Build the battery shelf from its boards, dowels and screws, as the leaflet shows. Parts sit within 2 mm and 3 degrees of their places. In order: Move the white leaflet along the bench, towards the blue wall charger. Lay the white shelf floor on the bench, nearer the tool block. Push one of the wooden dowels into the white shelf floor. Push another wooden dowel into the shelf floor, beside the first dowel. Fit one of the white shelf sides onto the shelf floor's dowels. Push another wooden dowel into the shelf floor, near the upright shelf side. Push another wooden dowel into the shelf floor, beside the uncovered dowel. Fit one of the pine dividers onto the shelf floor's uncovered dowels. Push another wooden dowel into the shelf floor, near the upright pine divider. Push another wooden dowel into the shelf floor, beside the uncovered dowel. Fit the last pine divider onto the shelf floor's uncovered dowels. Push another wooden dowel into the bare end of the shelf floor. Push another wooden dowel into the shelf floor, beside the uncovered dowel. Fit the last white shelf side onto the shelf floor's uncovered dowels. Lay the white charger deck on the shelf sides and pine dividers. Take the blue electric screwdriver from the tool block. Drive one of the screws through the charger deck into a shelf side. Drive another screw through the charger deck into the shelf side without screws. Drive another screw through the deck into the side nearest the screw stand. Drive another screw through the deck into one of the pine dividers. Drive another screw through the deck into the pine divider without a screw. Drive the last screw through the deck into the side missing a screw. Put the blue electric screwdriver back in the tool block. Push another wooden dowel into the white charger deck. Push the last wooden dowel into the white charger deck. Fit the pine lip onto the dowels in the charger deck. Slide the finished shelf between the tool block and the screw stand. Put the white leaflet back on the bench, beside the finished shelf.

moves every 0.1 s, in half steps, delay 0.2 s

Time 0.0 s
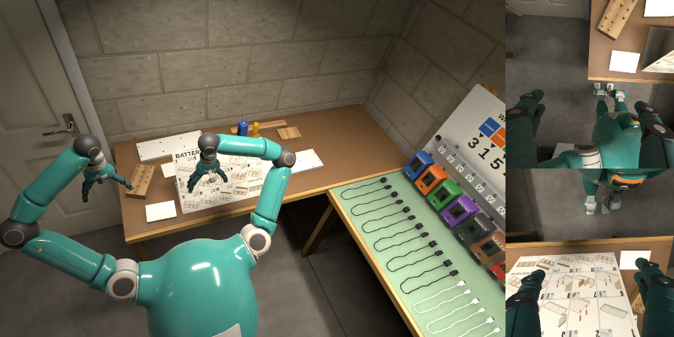C550 R487742428500600499406500466126t500425646i512574647m488574647e557706439 L401729404500600500594500535126t500575645i512426647m488426647e362706352

hold
R500494498e494508511 L500494498
R500478498e483514525 L500478498e503478494
R500462498502500500500e476508530 L501460496502500500500e505462493
R501448496e473498526 L503448496e505454495
R501446496e475488518 L502444498502500500500e506454499
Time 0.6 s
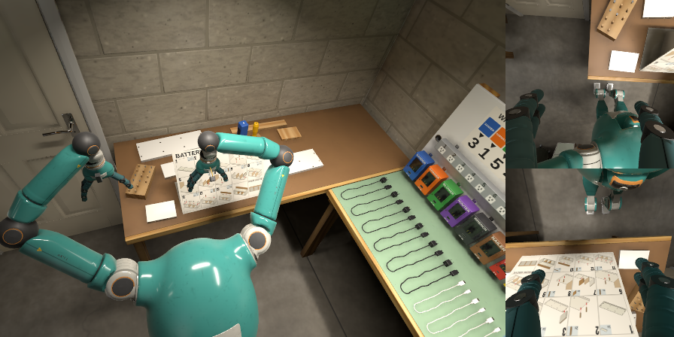C550 R487737428500600500406500465126t500425646i512574647m488574647e554708443 L401724403500600500594500535126t500575645i512426647m488426647e362702351

R500454498500500500500e480484511 L500452500e504456499
R500460500e487478504 L500460500e503458496
R498462502e496470497 L500464502e503458496
R497478504498500500500e503470492 L499478504498500500500e501462494
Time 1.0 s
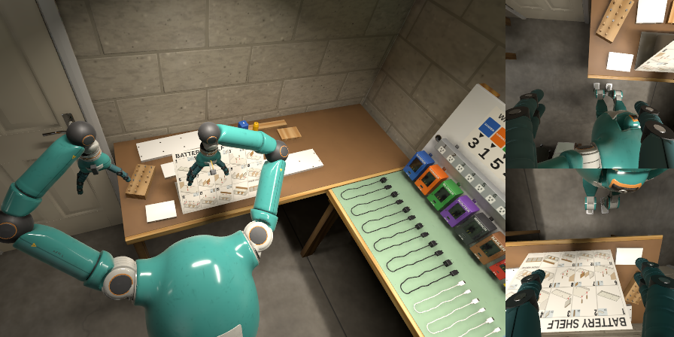C550 R487726428499600501406500465126t500425646i512574647m488574647e550704445 L401713403500600501594500535126t500575645i512426647m488426647e364692350

R499496506 L497496506
R499506504498500498500 L497506506498500500500
R500506502
hold
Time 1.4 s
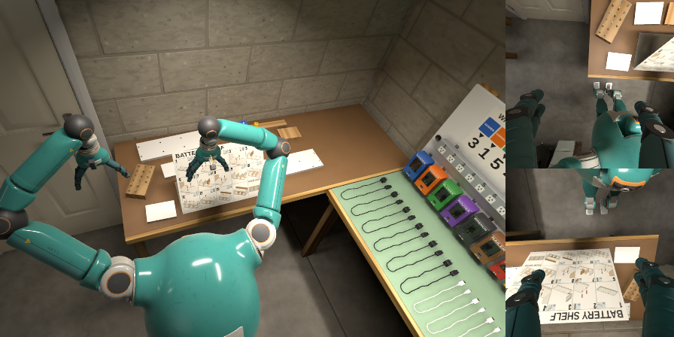C550 R487724429500600499406500466126t500425646i512574647m488574647e550701445 L401711404500600499594500535126t500575645i512426647m488426647e364687350

R500496498
hold
Rt500495498i500505498m500505498
Rt500486491i500515492m500515492
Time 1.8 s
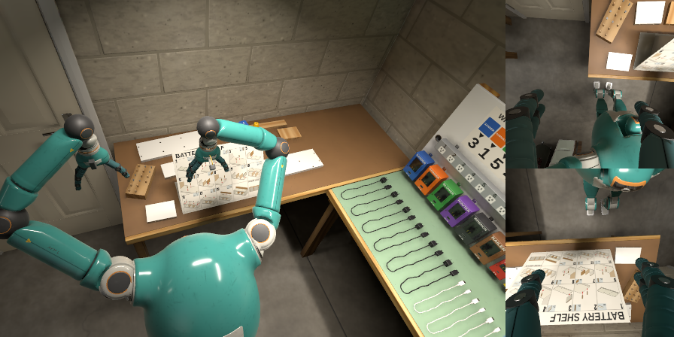C550 R487724428501600499406500465126t500425646i512574647m488574647e550701445 L401710404500600500594500535126t500575645i512426647m488426647e364687350

Rt500478485i500523486m500523486
Rt500478482i500524484m500524484
Rt500484487
Ri500509493m500509493
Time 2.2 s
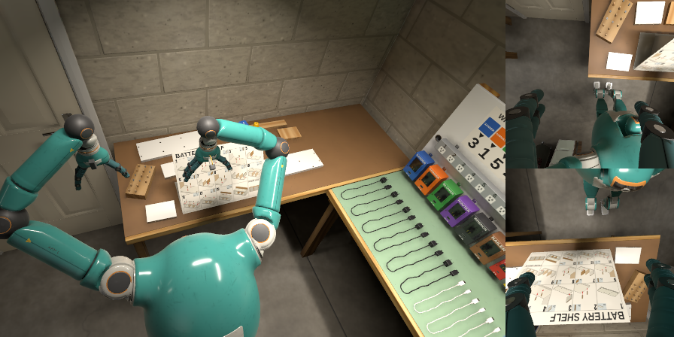C550 R487724429501600499406500465126t500410636i512589638m488589638e550701445 L401710404500600500594500535126t500575645i512426647m488426647e364687350

Rt500497497
hold
E498500
E482502
E452506
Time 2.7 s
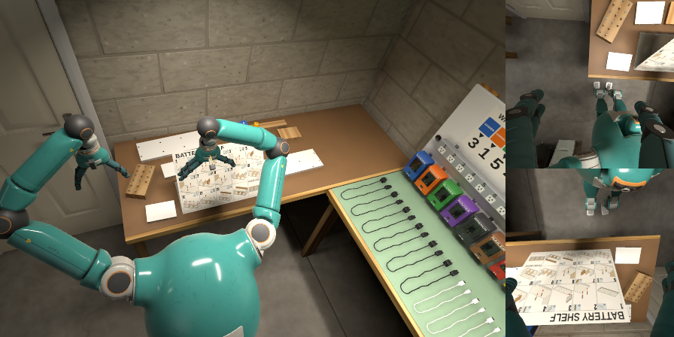C550 R487724429501600499406500465126t500398626i512602629m488602629e550701445 L401710404500600500594500535126t500575645i512426647m488426647e364687350

E420511
E396514
E391514
E405512
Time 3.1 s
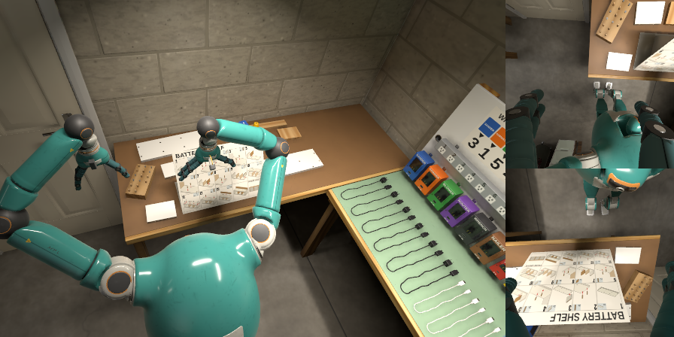C550 R487724429501600499406500465126t500398626i512602629m488602629e550701445 L401710404500600500594500535126t500575645i512426647m488426647e364687350

E436508
hold
hold
hold
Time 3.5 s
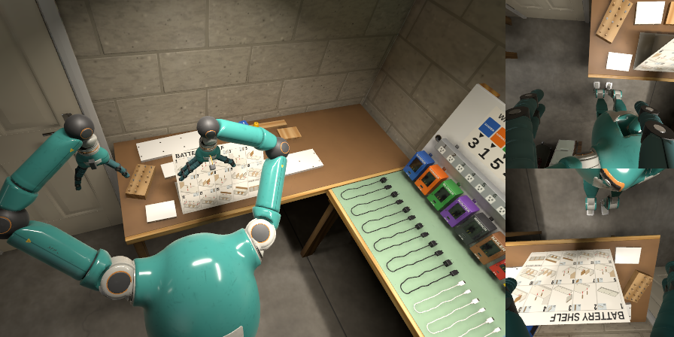C550 R487724429501600499406500465126t500398626i512602629m488602629e550701445 L401710404500600500594500535126t500575645i512426647m488426647e364687350

hold
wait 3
B501498501
B502495503
B503491506
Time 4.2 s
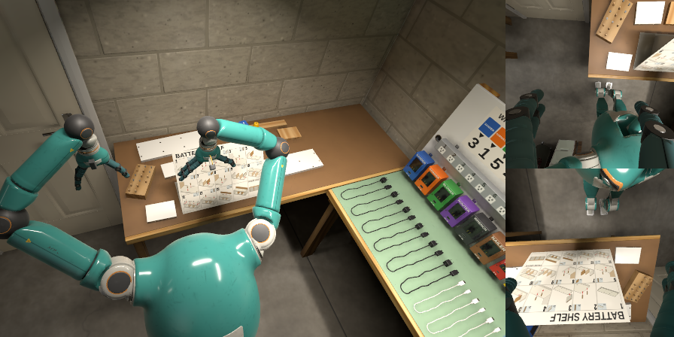C550 R487724429501600499406500465126t500398626i512602629m488602629e550701445 L401710404500600500594500535126t500575645i512426647m488426647e364687350

B504486510
B506482513
B507478514
B509475516
